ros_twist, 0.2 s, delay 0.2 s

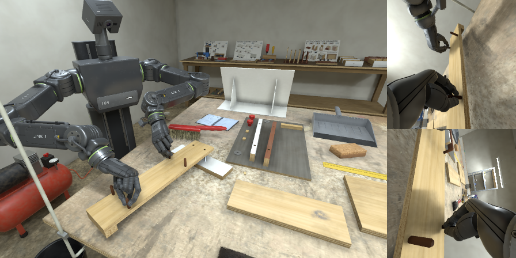R 680 -183 85, 49 -25 -83, 56 82 8, 0, tips 12 32 104, 19 39 105, 5 47 106, -8 36 47, -19 35 43. L 559 13 87, 41 30 -86, -73 67 -12, 0, tips 12 -32 104, 20 -46 105, 5 -44 106, -8 -36 47, -18 -35 43. Base. Camera 1089 -268 476, -72 53 -45, 61 79 -3

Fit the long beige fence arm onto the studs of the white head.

right_twist: {linear: {x: 0.001, y: 0.003, z: -0.003}, angular: {x: 0.00, y: 0.00, z: 0.00}}
right_gripper: {position: 0.000}
right_thumb: {thumb_x: 0.000, thumb_y: 0.000, thumb_z: 0.000}
right_index: {index_x: 0.000, index_y: 0.000, index_z: 0.000}
right_middle: {middle_x: 0.000, middle_y: 0.000, middle_z: 0.000}
right_ring: {ring_x: 0.000, ring_y: 0.000, ring_z: 0.000}
right_little: {little_x: 0.000, little_y: 0.000, little_z: 0.000}
left_twist: {linear: {x: 0.006, y: 0.001, z: -0.005}, angular: {x: 0.00, y: 0.00, z: 0.00}}
left_gripper: {position: 0.000}
left_thumb: {thumb_x: 0.000, thumb_y: 0.000, thumb_z: 0.000}
left_index: {index_x: 0.000, index_y: 0.000, index_z: 0.000}
left_middle: {middle_x: 0.000, middle_y: 0.000, middle_z: 0.000}
left_ring: {ring_x: 0.000, ring_y: 0.000, ring_z: 0.000}
left_little: {little_x: 0.000, little_y: 0.000, little_z: 0.000}
cmd_vel: {linear: {x: 0.000, y: 0.000}, angular: {z: 0.00}}
